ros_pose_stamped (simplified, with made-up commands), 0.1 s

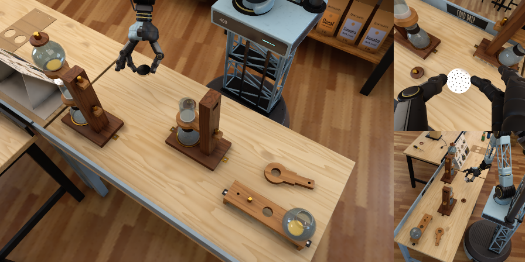R 482 -228 173, 56 32 -77, 53 -85 4, 51, tips 0 -39 176, 30 95 176, 0 35 178, -30 95 176. Camera 1036 487 1116, -40 -33 -86, -61 80 -2
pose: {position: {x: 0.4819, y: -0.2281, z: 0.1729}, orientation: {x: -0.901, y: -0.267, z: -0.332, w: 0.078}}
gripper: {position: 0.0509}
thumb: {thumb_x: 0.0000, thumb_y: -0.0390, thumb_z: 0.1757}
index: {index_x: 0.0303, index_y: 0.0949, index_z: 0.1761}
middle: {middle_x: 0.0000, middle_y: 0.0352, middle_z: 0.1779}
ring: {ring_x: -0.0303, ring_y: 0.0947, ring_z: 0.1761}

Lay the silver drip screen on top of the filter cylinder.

pose: {position: {x: 0.4902, y: -0.1824, z: 0.1991}, orientation: {x: -0.890, y: -0.298, z: -0.332, w: 0.094}}
gripper: {position: 0.0360}
thumb: {thumb_x: 0.0000, thumb_y: -0.0285, thumb_z: 0.1736}
index: {index_x: 0.0303, index_y: 0.0945, index_z: 0.1762}
middle: {middle_x: 0.0000, middle_y: 0.0210, middle_z: 0.1745}
ring: {ring_x: -0.0303, ring_y: 0.0943, ring_z: 0.1762}
